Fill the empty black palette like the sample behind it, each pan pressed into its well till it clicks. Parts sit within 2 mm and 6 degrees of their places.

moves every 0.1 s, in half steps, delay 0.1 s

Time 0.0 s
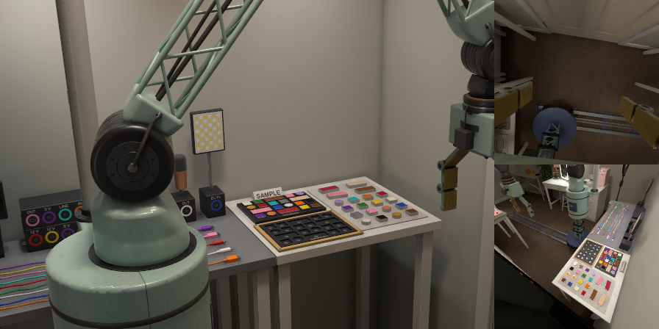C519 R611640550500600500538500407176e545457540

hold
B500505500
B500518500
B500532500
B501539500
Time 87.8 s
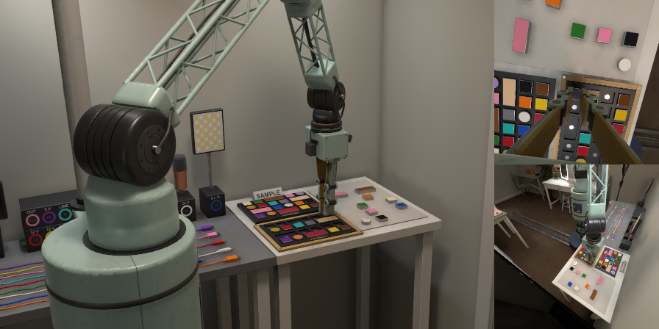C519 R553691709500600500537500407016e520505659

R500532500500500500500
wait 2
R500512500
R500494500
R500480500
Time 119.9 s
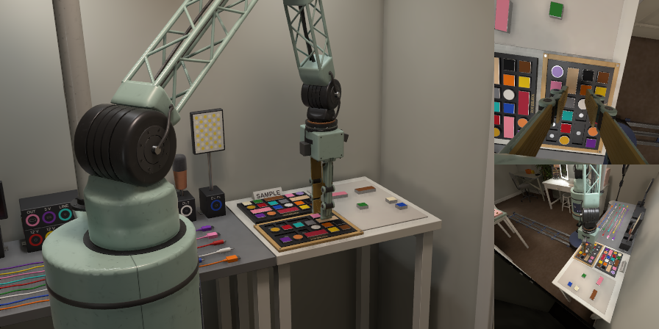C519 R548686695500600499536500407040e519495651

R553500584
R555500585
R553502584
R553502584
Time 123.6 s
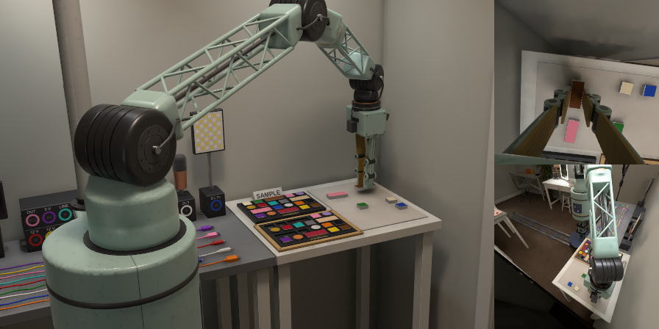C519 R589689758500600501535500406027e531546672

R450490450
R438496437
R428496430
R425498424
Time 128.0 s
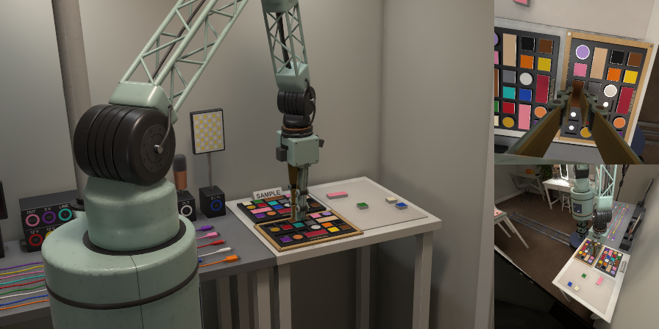C519 R531692700500600500537500407016e509498660

R500494500
R500480500
R502472501500500500524
R513476503
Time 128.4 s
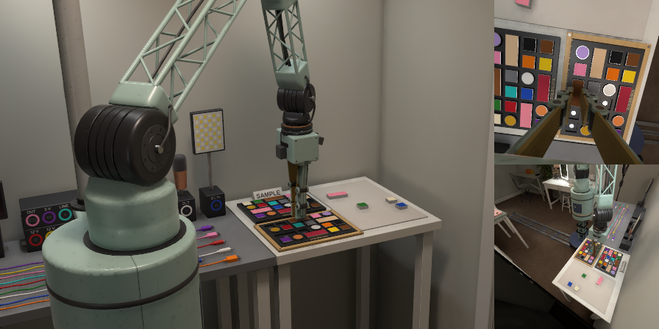C519 R531689700500600500537500407016e508497659

R528486507
R548494513
R567498518500498500500
R587500523
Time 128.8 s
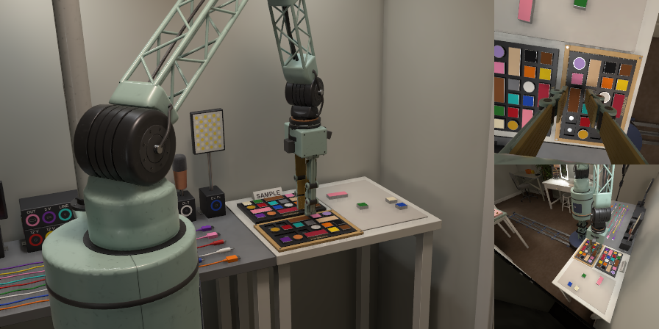C519 R539686702500600500537500407040e511495657

R600500526
R603500528
R604502527
R604502527
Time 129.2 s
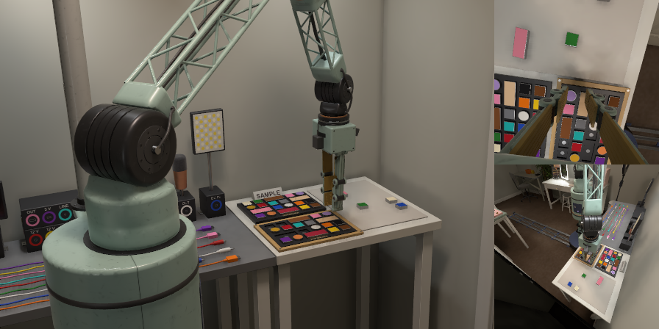C519 R560686708499600499538500407040e522502655

R604502527
R604500530503498497500
R603500528
R604502527
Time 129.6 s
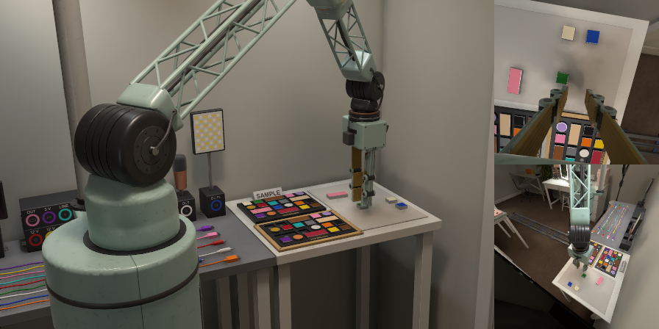C519 R582686714498600499538500408040e533512654

R601504527
R591504524
R575504522
R556506517
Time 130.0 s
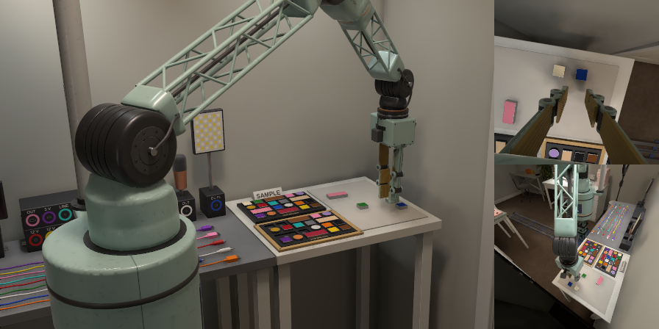C519 R603686719498600499539500408040e543524653

R541508513502498494500
R525510507
R513506506
R506504502
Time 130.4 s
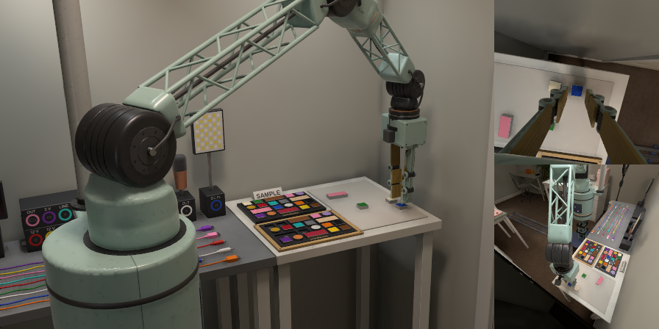C519 R611688721499600500539500408040e547531653

hold
hold
R499500502500500500500
hold
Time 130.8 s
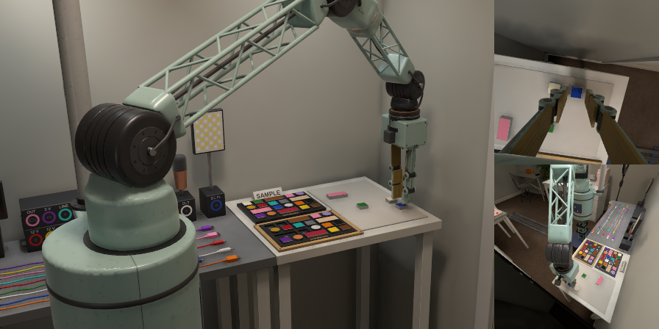C519 R611688721500600500539500408040e547531653

hold
R500516500
R500528500
R500526500
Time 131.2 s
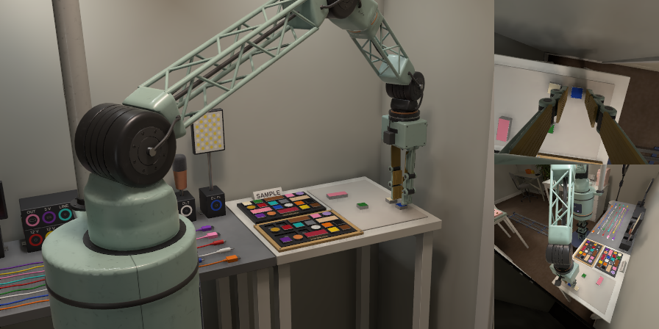C519 R611690721500600500539500408040e547532653

R500510500
hold
R500502500500500500478
hold
